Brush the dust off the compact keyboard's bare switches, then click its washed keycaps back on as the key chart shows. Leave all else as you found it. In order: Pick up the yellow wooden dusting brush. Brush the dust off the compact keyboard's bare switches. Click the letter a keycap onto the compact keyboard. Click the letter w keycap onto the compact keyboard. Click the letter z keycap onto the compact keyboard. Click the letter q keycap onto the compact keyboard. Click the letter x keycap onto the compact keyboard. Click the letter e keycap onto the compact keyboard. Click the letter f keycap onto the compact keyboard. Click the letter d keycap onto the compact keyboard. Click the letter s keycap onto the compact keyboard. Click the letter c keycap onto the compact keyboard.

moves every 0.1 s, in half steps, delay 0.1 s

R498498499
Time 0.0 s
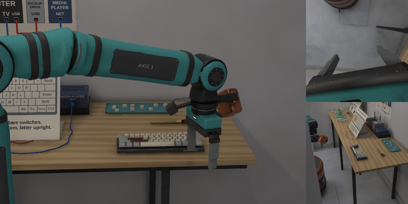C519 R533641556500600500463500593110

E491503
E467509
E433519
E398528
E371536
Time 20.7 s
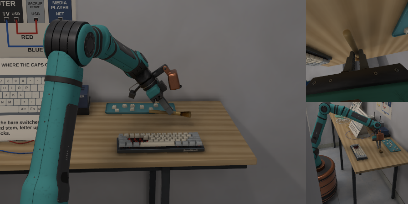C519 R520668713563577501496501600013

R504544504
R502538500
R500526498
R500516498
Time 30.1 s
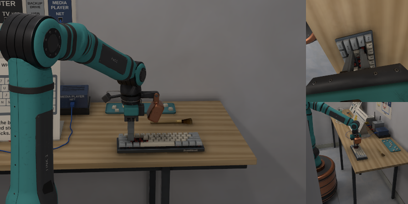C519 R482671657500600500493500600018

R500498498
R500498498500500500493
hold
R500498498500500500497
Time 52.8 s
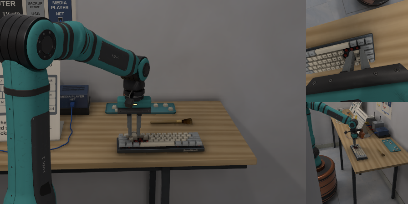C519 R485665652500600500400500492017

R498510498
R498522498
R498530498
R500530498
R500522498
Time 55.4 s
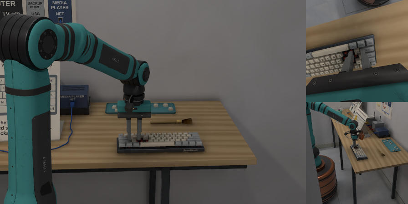C519 R485669652500600500400500493000

hold
R498500498
R498508498
R498512498
R500514498
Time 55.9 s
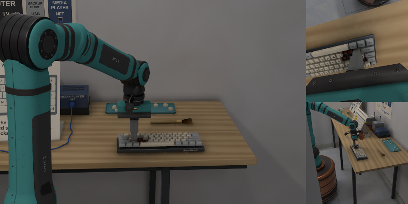C519 R485670652500600500400500493000

R500512498
R500510498
R500508498
hold
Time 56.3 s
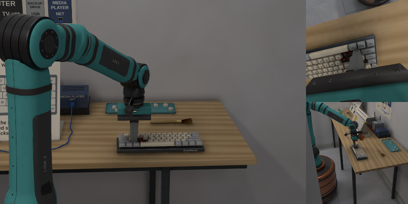C519 R485671652500600500400500493000

hold
R500480498
R500458498
R500444498
R498444504
R489456537
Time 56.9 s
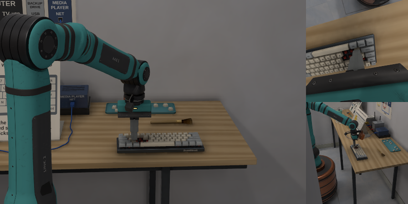C519 R485666652500600500400500493000

R482468579500498500514
R473476622500498500508
R465480650500498500511
R461482665
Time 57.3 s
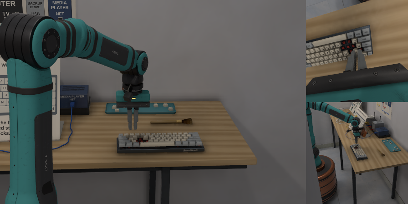C519 R483661664500600500400500492006

R460486671500498500506
R459492673
R459500673502498500504
R460508673502498500500
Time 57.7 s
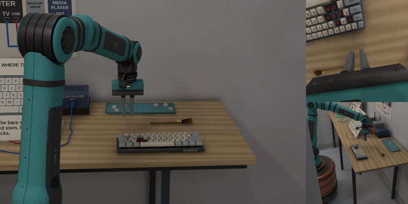C519 R477660690500600499400500491020

R460516671502498500503
R462524671
R461530669502498500500
R462536663
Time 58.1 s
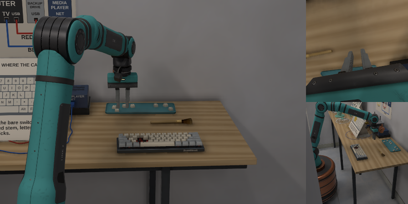C519 R471662716500600500400500490022

R465538649
R471534622
R480528590
R488518553
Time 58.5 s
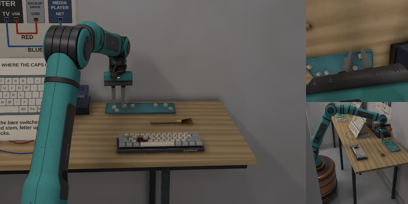C519 R466668739500600500401500489022

hold
hold
hold
hold
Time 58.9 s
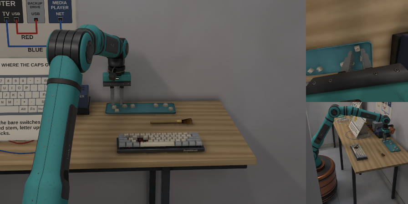C519 R465670744500600500401500490022

R500512498500498500500
R500528496
R500538496
R500538496
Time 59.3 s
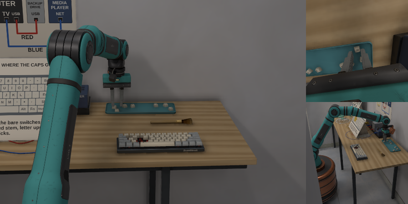C519 R465673744500600500401500489022

R500528496
R500518498
hold
hold
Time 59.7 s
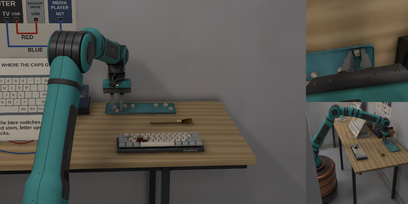C519 R465678744500600500401500489022

hold
R498496498500500500497
R498496498500500500509
R500496498500500500497
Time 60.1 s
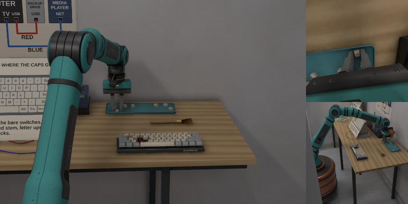C519 R465678744500600500401500489021

hold
R500496496500500500497
hold
hold
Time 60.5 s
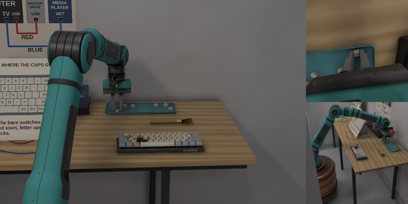C519 R465678743500600500401500489018

R500498498
hold
hold
R500498498502500500493
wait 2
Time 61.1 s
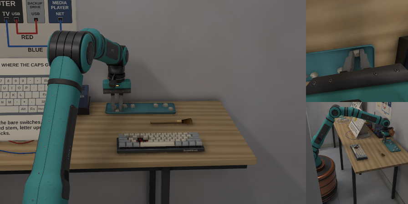C519 R465678744500600500401500489017

R500498498500500500500
R500488498
R500470498
R500450498
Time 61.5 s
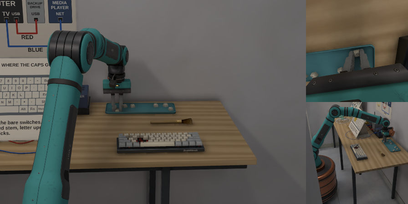C519 R465677744500600500401500489017

R500438498
R503438476500512500500
R511446437500530500500
R520450391500554500500
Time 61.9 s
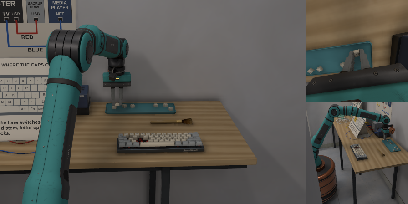C519 R465669741500600500400500493017

R528452354500574500500
R531456332500588500500
R534462322500598500500
R535470318500606500500
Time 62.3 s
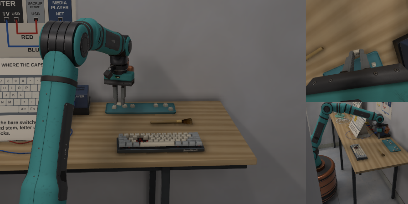C519 R470662719500600501406500534017

R535478315500612500500
R535490316498614501500
R536500314497610500500
R536510319497604500500
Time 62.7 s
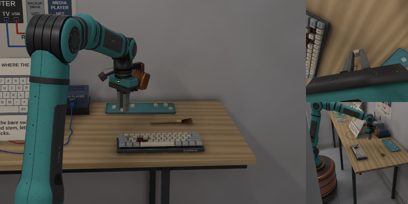C519 R475660691500600501441499581017

R534518324498594499500
R528522347498580499500
R523526378498562499500
R515522419498540499500
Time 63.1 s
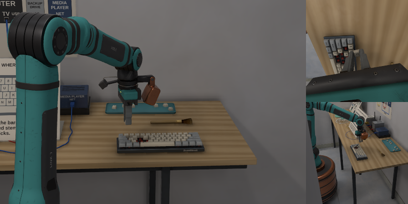C519 R480663667500600501483499598017

R508514455498522500500
hold
hold
R500498496
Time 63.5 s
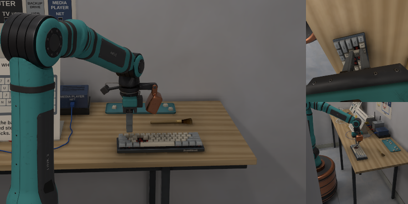C519 R481665661500600500492500600017

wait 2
R500510498
R502522500
R502530500
R502530500
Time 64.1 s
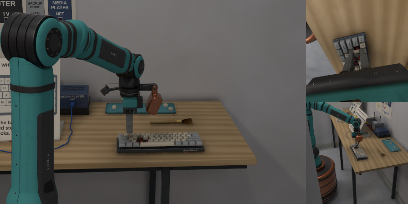C519 R481667661500600499492501600017

R500522498
R498514498
hold
R498502498500500500514
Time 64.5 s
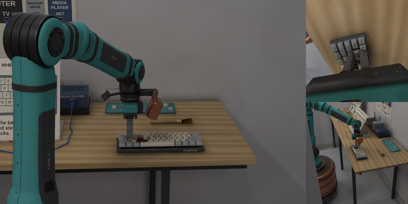C519 R481671661500600500492500600017

R498500498500500500504
hold
R500498498
hold
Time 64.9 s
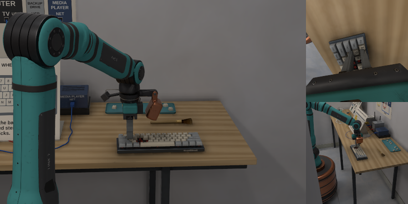C519 R481671662500600499492501600020

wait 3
R500490498
R498482498
hold
hold
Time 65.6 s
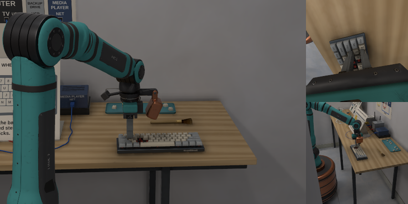C519 R481669662500600499492501600021

hold
hold
R500498498502500500479
hold
hold
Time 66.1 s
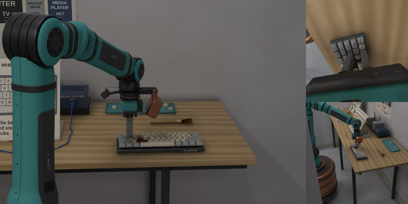C519 R481669662500600500492500600004

R498498498500500500500
R498500498
R498508498
R500512498
R500514498
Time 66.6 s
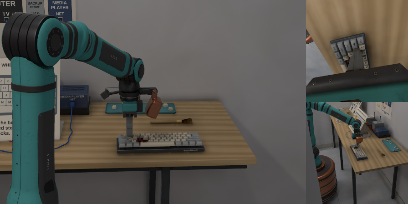C519 R481670661500600500492500600000

R500510498
R500510498
hold
hold
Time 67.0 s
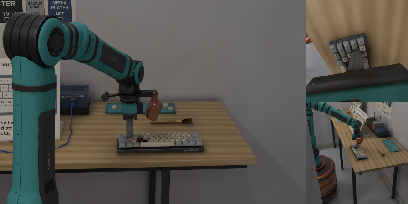C519 R481671661500600500492500600000

hold
R500480498
R500458498
R500444498
R500444504
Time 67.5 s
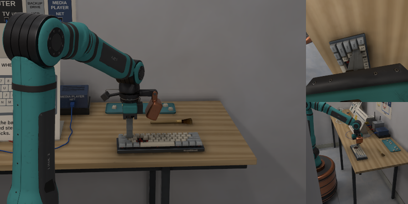C519 R481669662500600500492500600000

R499458540500498500500
R499468584500494500514
R498476630500490500508
R498478658500488500503
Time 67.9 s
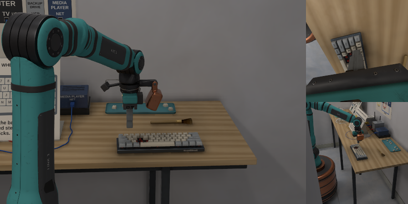C519 R481662668500600500491500600012

R497482673500486500500
R497486679500486500508
R497494681502484500500
R498500682502484500504
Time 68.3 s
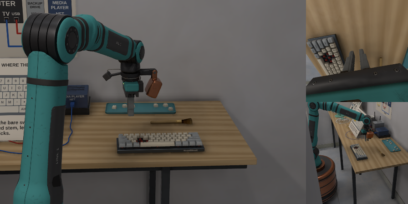C519 R481660694500600499484501599015

R498508682502482500500
R498516681502484500503
R499524680502484500500
R499530677502486500500
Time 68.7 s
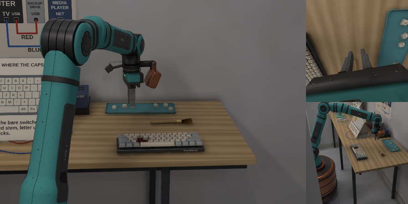C519 R480661722500600499475501597022

R497536671502486501500
R500538658502488501500
R498536629502490501500
R498528596502492501500
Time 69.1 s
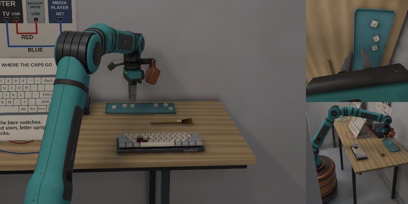C519 R480667748500600499468501595022

R499518557
hold
hold
hold
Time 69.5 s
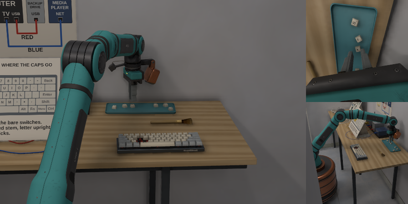C519 R480670758500600500465500594022

hold
R501514498
R500528500
R500538500
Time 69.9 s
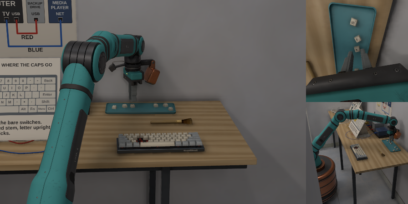C519 R480672758500600500465500594022

R500538500
R499528497
R501516498
hold
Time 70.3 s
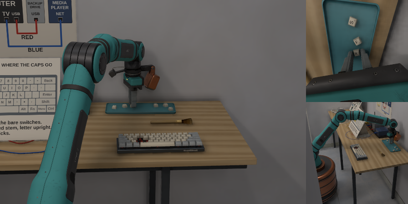C519 R480677758500600500465500594022

hold
hold
R500498496500500500497
R500498496500500500496
